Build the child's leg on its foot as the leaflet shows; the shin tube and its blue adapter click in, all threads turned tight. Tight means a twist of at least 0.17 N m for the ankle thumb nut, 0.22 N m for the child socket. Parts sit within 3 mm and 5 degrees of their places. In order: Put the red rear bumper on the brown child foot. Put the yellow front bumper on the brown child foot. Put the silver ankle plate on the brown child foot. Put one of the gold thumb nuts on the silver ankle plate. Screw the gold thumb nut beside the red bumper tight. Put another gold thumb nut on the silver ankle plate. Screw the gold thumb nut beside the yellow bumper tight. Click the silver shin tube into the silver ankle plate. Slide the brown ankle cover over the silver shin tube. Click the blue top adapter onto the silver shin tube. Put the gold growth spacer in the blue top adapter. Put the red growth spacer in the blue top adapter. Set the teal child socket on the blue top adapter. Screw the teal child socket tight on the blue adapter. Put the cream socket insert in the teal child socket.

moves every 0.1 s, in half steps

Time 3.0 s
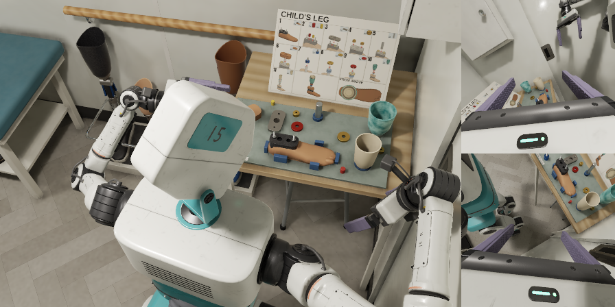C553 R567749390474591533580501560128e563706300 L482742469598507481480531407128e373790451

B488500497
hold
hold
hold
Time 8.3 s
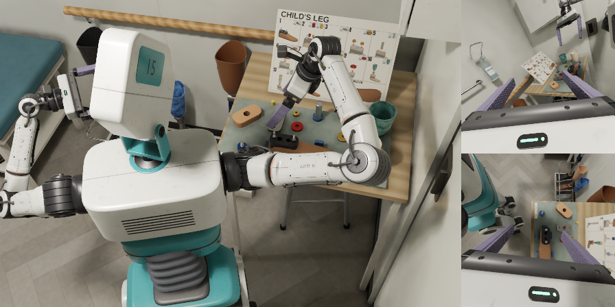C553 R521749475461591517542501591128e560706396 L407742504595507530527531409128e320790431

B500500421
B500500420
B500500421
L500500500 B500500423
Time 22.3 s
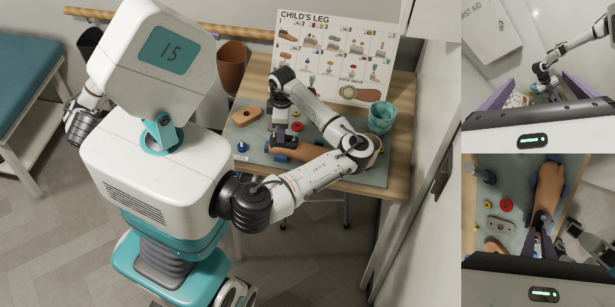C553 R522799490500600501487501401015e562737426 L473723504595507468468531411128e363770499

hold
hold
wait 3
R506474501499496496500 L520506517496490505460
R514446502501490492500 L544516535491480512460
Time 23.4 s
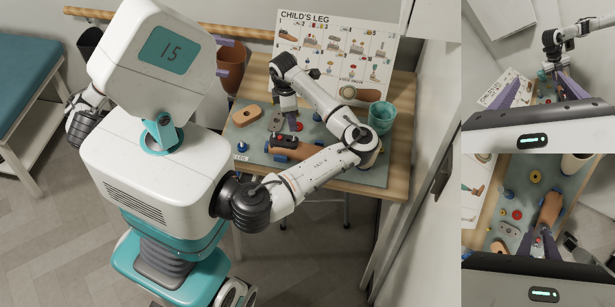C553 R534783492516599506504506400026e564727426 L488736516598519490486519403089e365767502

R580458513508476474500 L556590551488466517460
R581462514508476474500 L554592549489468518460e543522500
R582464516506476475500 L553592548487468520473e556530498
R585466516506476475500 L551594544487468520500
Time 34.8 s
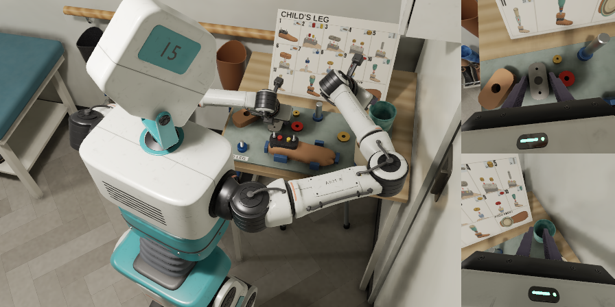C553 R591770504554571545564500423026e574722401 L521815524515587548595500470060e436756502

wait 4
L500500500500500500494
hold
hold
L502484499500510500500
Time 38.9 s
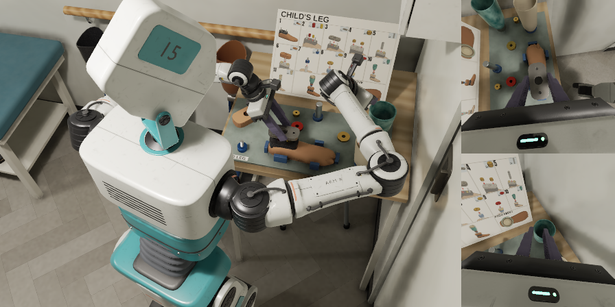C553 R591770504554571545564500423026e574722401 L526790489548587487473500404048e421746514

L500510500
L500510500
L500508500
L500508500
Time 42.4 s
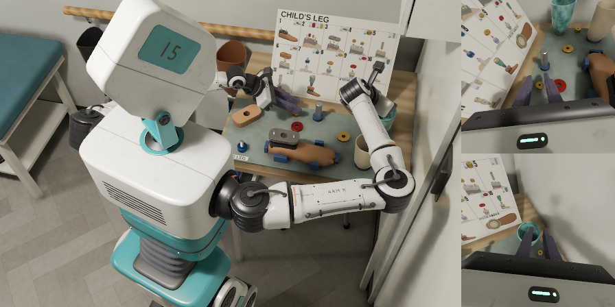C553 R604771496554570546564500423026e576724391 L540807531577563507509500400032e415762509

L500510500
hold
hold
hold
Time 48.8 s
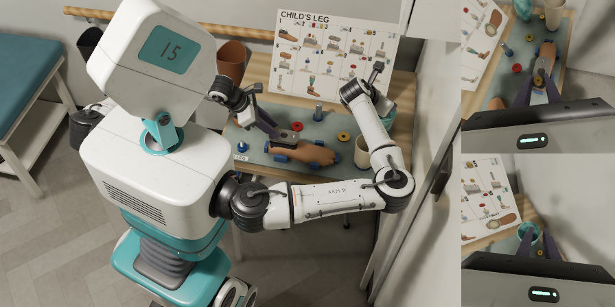C553 R604771496555570546564500423026e576724391 L518791491556583505509500400032e413756512

L497504500498500534500
L497502500498500534500
L497502500497500532500
L497504500497500532500
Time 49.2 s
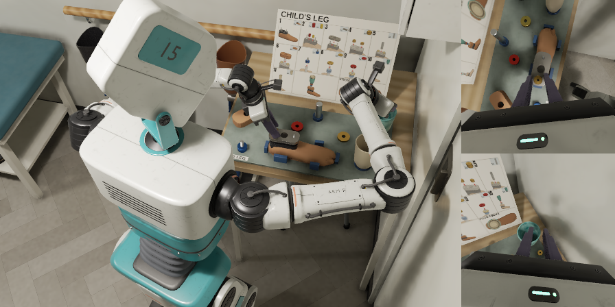C553 R604771496555570546564500423026e576724391 L518791491533594503509500400032e426748511

L497504500497500532500
L496504501498500534500
L496504501498500534500
L497502500497492530500
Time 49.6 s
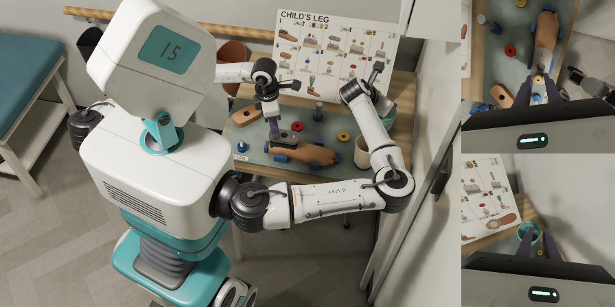C553 R604771496555570546564500423026e576724391 L517792491508600500509500400032e440741505

L497502500498458517500e531468484
L497500500499422506500
L498500501500404500500
L500500500502402499500
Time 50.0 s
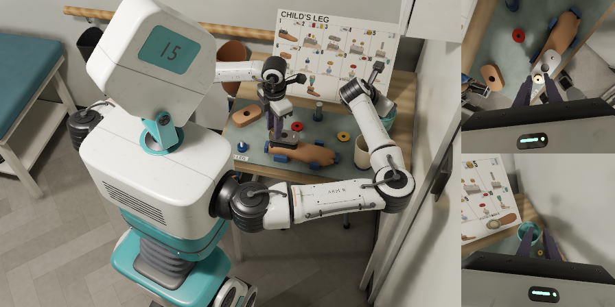C553 R604770496555570546564500423026e576724391 L516792491500600500556500417032e444738503

L502500499502402499500e497498502
L502500499500402500500
L500500503500400500500
L500500500500400500500
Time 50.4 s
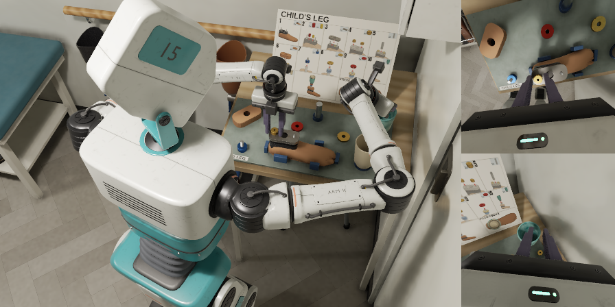C553 R604771496554570546564500423026e576724391 L517792491500600500597500477032e444738503

L500500500500402500500e502500499
L500500500500402500500e498488504
L501500502500402500500
L500500500500408500500
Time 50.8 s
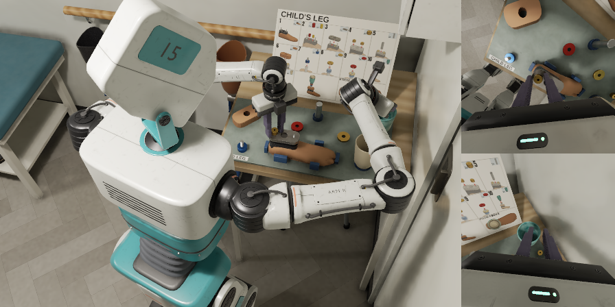C553 R604771496554570546564500423026e576724391 L517792491500600500587500550032e444737503

L500500500500434500500
L500500500500462500500
L500500500500482500500
L500500500500494500500
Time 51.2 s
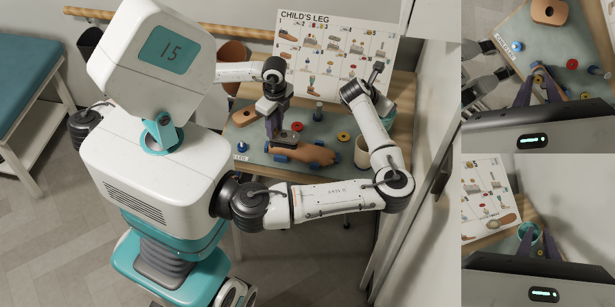C553 R604771496554570546564500423026e576724391 L517792491500600500564500577032e444738502

hold
hold
L500500500500500500486
hold
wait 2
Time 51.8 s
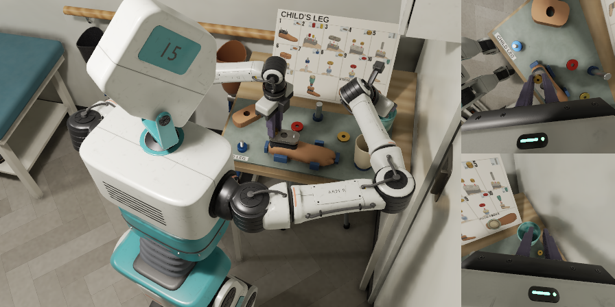C553 R604771496554570546564500423026e576724391 L517792491500600500564500577022e444738502

hold
hold
L500500500500524500495
L500500500500568500500
L500500500500598500500
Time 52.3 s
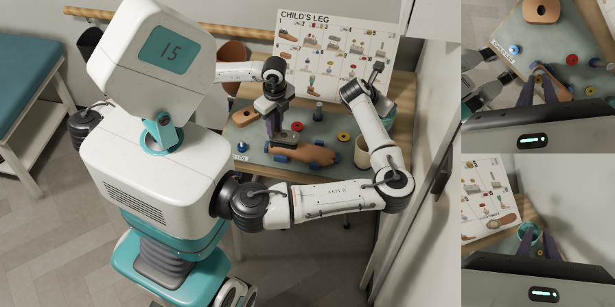C553 R604771496554570546564500423026e576724391 L517792491500600500580500560022e444737503

L500500500500606500500
L500500500500608500500
L500500500500608500500
L500500500500608500500
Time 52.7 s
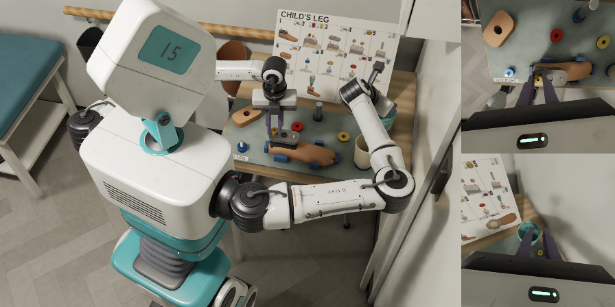C553 R604771496554570546564500423026e576724391 L517792491500600500598500482022e443735503

L500500500500608500500
L500500500500608500500
L500500500500608500500
L500500500500606500500
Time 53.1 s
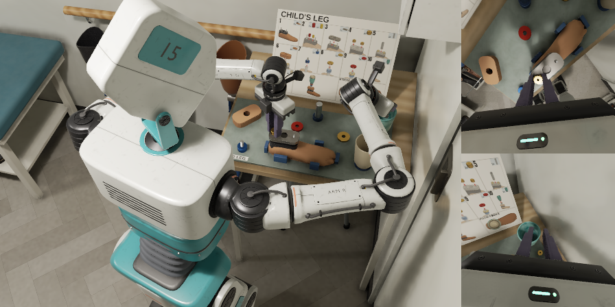C553 R604771496554570546564500423026e576724391 L517792491500600500554500416022e443733504

L500500500500606500500
L500500500500608500500
L500500500500608500500
L500500500500608500500
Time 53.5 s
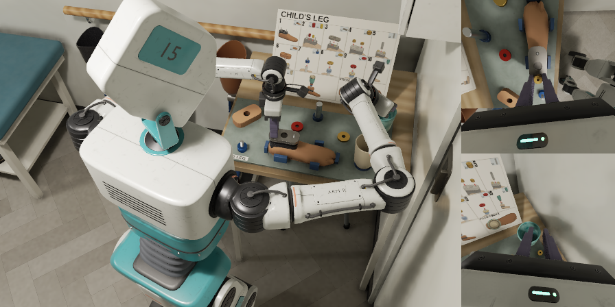C553 R604771496554570546564500423026e576724391 L517792491500600500486500401022e443731504

L500500500500608500500
L500500500500608500500e502504499
L500500500500608500500
L500500500500608500500
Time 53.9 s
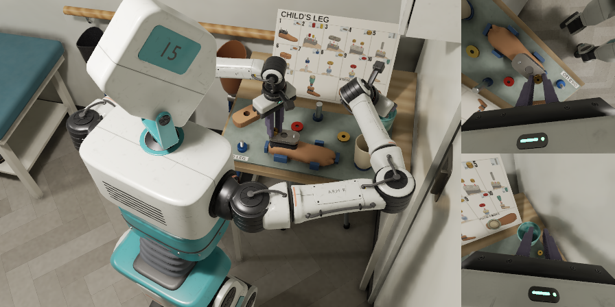C553 R604771496554570546564500423026e576724391 L517792491500600500412500452022e443731504

L500500500500608500500
L500500500500608500500
L500500500500608500500
L500500500500608500500
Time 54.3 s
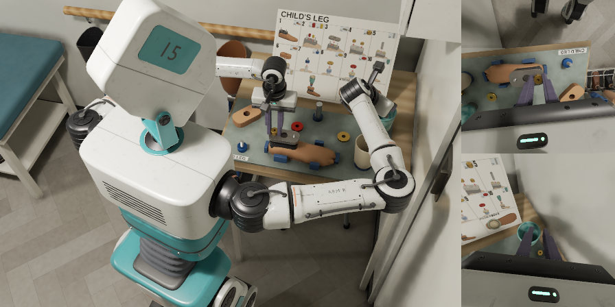C553 R604771496554570546564500423026e576724391 L517793491500600500405500532022e443729504

L500500500500608500500
L500500500500606500500
L500500500500606500500
L500500500500584500500
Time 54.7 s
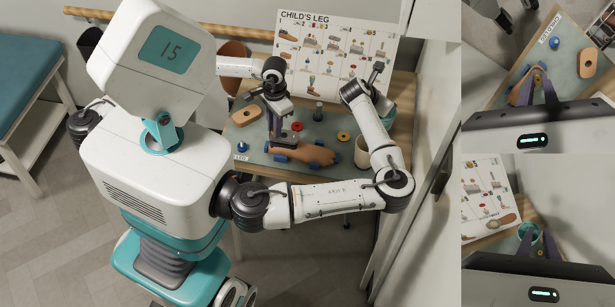C553 R604771496554570546564500423026e576724391 L517793491500600500458500591022e443728505

L500500500500540500500
L500500500500510500500
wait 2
L500500500500500500510
hold
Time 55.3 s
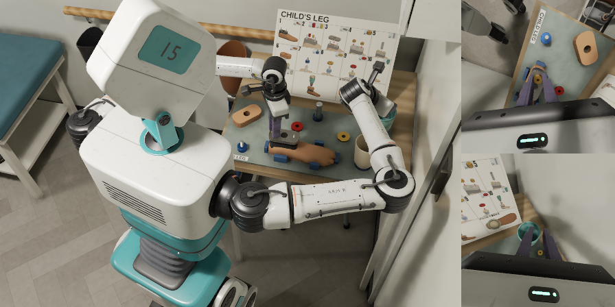C553 R604771496554570546564500423026e576724391 L517793491500600500475500597022e443728504

hold
hold
hold
hold
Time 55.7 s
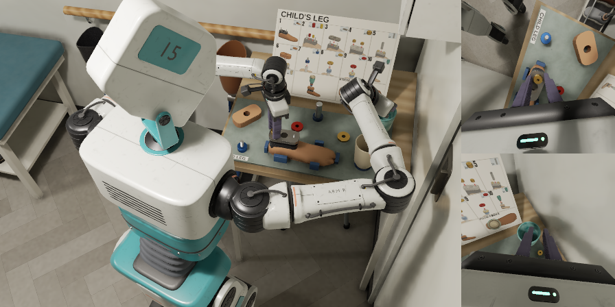C553 R604771496554570546564500423026e576724391 L517793491500600500475500597032e443728504

L500500500500476500500
L500500500500432500500
L500500500500402500500
L500500500500394500500
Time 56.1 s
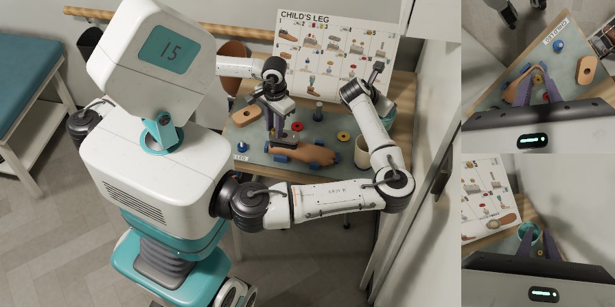C553 R604771496554570546564500423026e576724391 L517793491500600500436500577032e443728504

L500500500500392500500e502510499
L500500500500392500500
L499500498500394500500
L500500500500394500500
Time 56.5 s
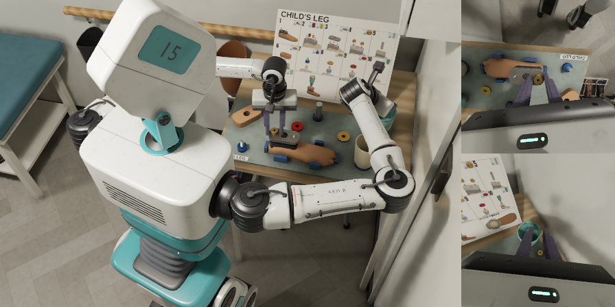C553 R604771496554570546564500423026e576724391 L517793491500600500400500496032e443730504

L500500500500392500500
L500500500500392500500
L500500500500394500500
L500500500500394500500
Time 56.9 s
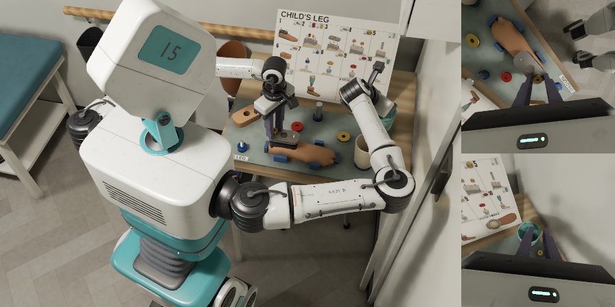C553 R604771496554570546564500423026e576724391 L517793491500600500435500424032e443730504

L500500500500392500500
L500500500500392500500e497512500
L500500500500394500500
L500502500500394500500
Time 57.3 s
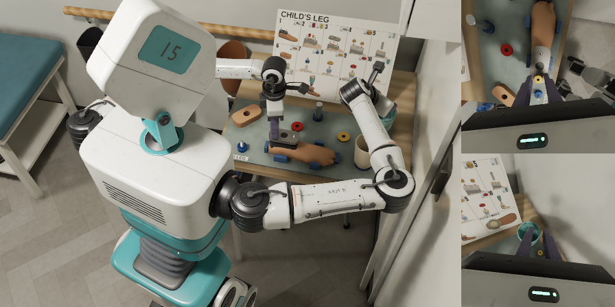C553 R604771496554570546564500423026e576724391 L517793491500600500500500400032e443732504

L502500499502392499500
L500500500500392500500
L500500500500392500500
L500500500500392500500
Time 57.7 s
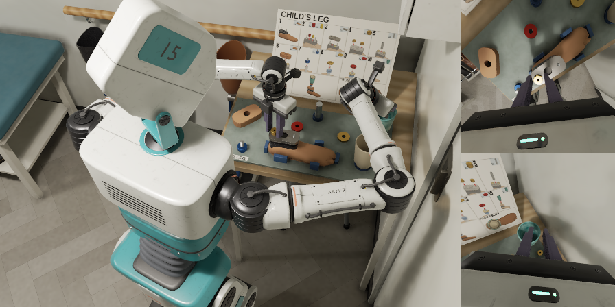C553 R604771496554570546564500423026e576724391 L517793491500600500580500440032e443733504

L500500500500394500500
L500500500500394500500
L500500500500392500500e502514496
L500500500500392500500
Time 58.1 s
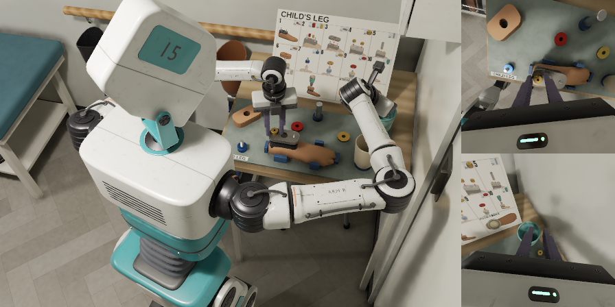C553 R604771496554570546564500423026e576724391 L517793491500600500598500518032e443736504

L499500498498394501500
L500500500500394500500
L500500500500418500500
L500500500500460500500
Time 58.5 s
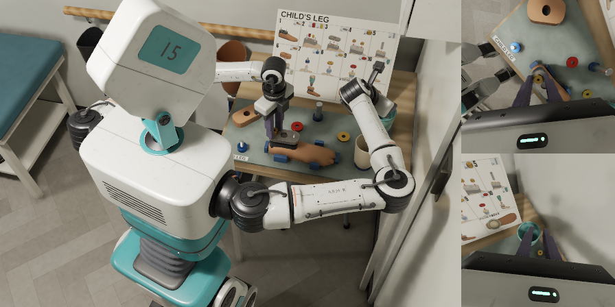C553 R604771496554570546564500423026e576724391 L517793491500600500569500573032e443738503

hold
hold
L500500500500500500486
hold
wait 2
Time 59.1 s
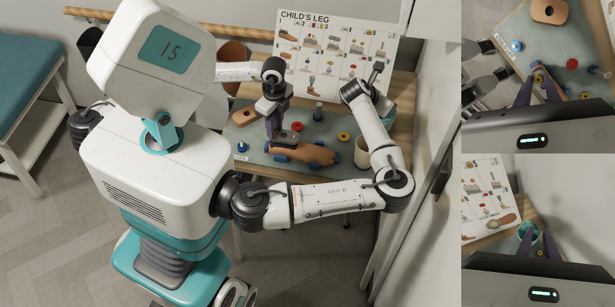C553 R604771496554570546564500423026e576724391 L517793491500600500565500576022e443738503

hold
hold
L500500500500526500500
L500500500501570502494
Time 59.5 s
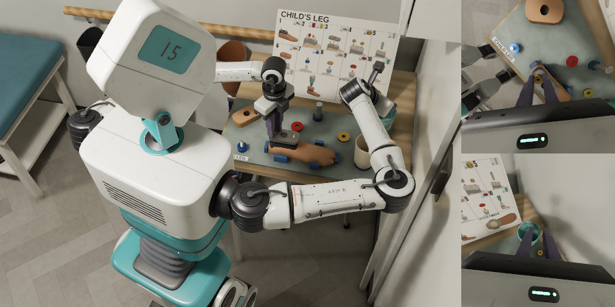C553 R604771496554570546564500423026e576724391 L517793491500600500571500571022e443737503

L500500500501598502500
L500500500500606500500
L500500500500608500500
L500500500500608500500
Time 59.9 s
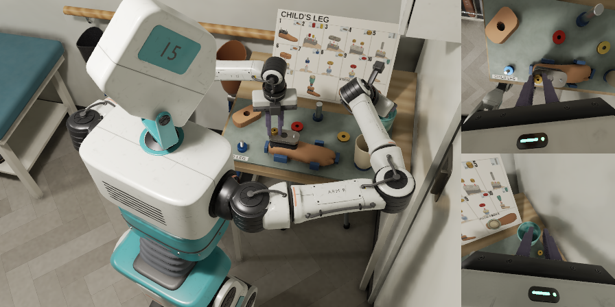C553 R604771496554570546564500423026e576724391 L517793491500600500600500490022e443735503

L500500500500608500500
L500500500500608500500
L500500500500606500500e498500501
L500500500500606500500
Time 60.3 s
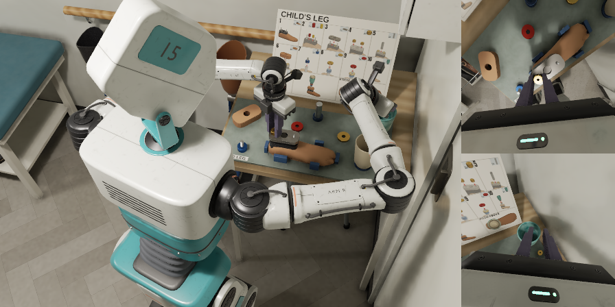C553 R604771496554570546564500423026e576724391 L517793491500600500561500421022e443733504

L500500500500608500500
L500500500500608500500
L500500500500608500500
L500500500500608500500
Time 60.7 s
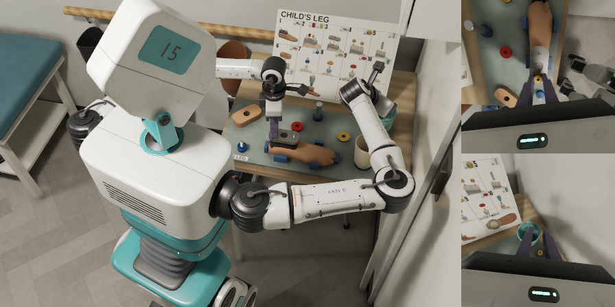C553 R604771496554570546564500423026e576724391 L517793491500600500484500401022e443732504

L500500500500608500500
L500500500500608500500
L500500500500608500500
L500500500500608500500
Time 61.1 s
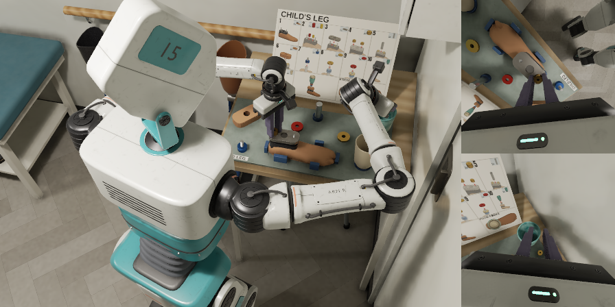C553 R604771496554570546564500423026e576724391 L517793491500600500416500445022e443730505

L500500500500608500500
L500500500500608500500
L500500500500608500500
L499500498500608500500
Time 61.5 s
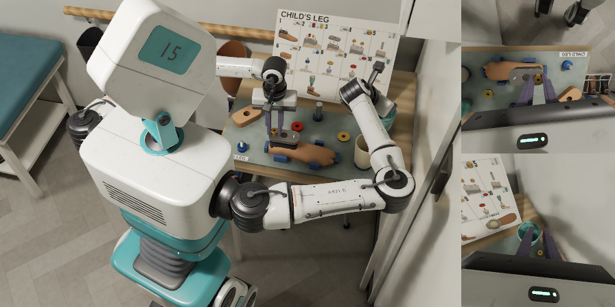C553 R604771496554570546564500423026e576724391 L517793491500600500403500524022e443729504

L499500498500608500500
L500500500500608500500
L500500500500608500500
L500500500500608500500
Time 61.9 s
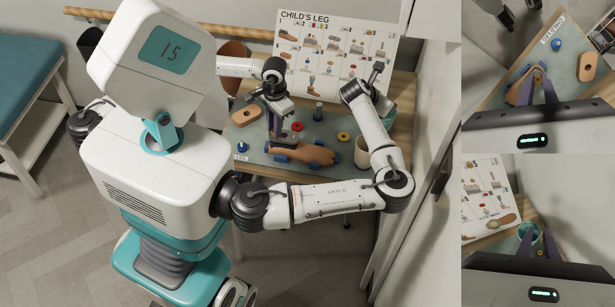C553 R604771496554570546564500423026e576724391 L517793491500600500451500587022e443728504

L500500500500582500500
L500500500500540500500
hold
hold
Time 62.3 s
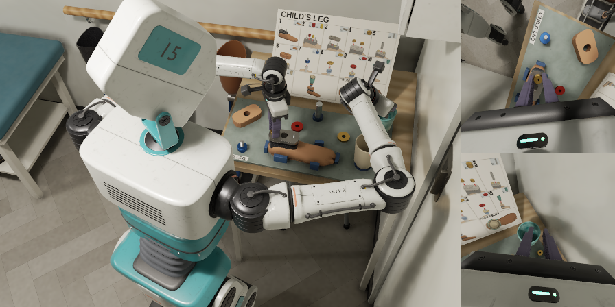C553 R604771496554570546564500423026e576724391 L517793491500600500478500597022e443728504

L500500500500498500510
hold
hold
hold
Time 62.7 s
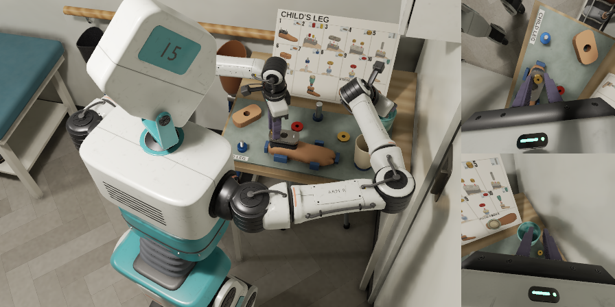C553 R604771496554570546564500423026e576724391 L517793491500600500477500597032e443728504

L500500500500494500500
L500500500500456500500e496510501
L500500500500414500500
L500502500500396500500
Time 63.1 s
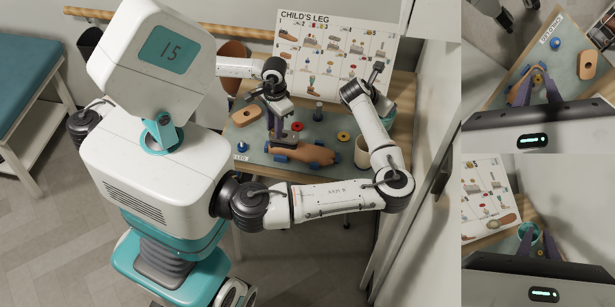C553 R604771496554570546564500423026e576724391 L517793491500600500446500584032e443729504

L500502500500392500500
L500500500500392500500
L500500500500392500500
L500500500500392500500
